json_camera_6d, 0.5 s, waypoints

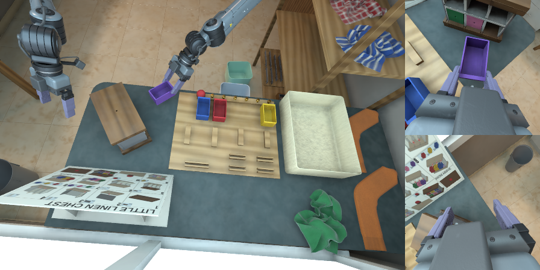R -477 -96 628, -29 71 64, -87 -47 13, 94. L -141 -214 832, -56 64 53, -61 -75 27, 57. Base. Camera 796, 7 -38 -92
{"right": {"position": [-0.477, -0.096, 0.628], "rotation": [-0.395, 0.519, -0.758, -0.872, -0.473, 0.130], "gripper": 0.094}, "left": {"position": [-0.141, -0.214, 0.832], "rotation": [-0.564, 0.170, -0.808, -0.607, -0.749, 0.266], "gripper": 0.057}, "base": [0.000, 0.000, 0.000]}

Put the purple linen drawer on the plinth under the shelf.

{"right": {"position": [-0.477, -0.096, 0.628], "rotation": [-0.395, 0.519, -0.758, -0.872, -0.472, 0.131], "gripper": 0.094}, "left": {"position": [-0.229, -0.188, 0.854], "rotation": [-0.618, 0.095, -0.781, -0.503, -0.811, 0.300], "gripper": 0.055}, "base": [0.000, 0.000, 0.000]}
